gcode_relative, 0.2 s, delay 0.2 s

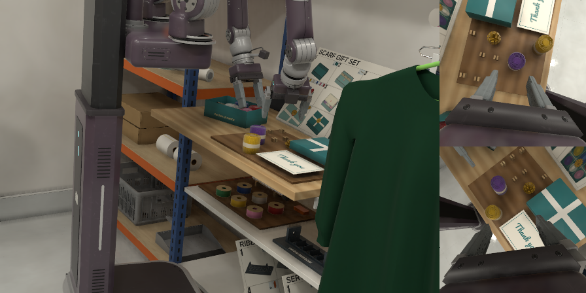R 309 -297 148, 13 47 -87, 97 -25 1, 94. L 309 -84 119, 12 -45 -88, -97 -25 -1, 61. Base. Camera -484 -1800 568, 36 88 -30, 93 -35 10

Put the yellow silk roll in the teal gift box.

T2 G91 G1 X-15.3 Y-41.7 Z1.5 A-0.2 B0.4 C-4.4 S61.4
